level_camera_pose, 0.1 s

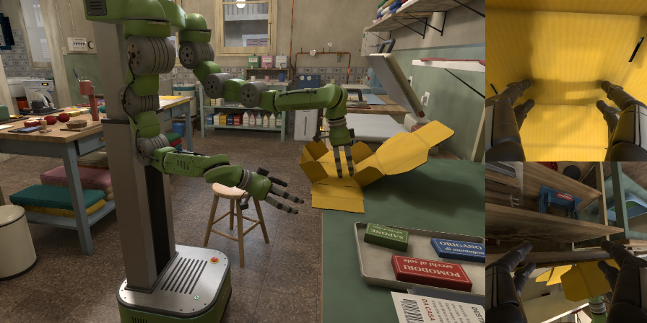R 141 419 869, 86 46 23, -25 -1 97, 106, tips 18 -60 146, 18 61 146, -18 61 146, -18 -61 147. L 360 377 1020, 23 97 -6, 25 0 97, 106, tips 18 61 147, 18 -61 146, -18 -61 146, -18 60 147. Base. Camera 1218, 0 33 94, 100 0 0
R535605467586546523475499597106t500500500i500500500m500500500r500500500 L590594505523597494525500597106t500500500i500500500m500500500r500500500 B500500500

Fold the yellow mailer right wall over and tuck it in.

R539607468588540524474500596106i500501500 L590599505523597494525500597091t499495501i500501501
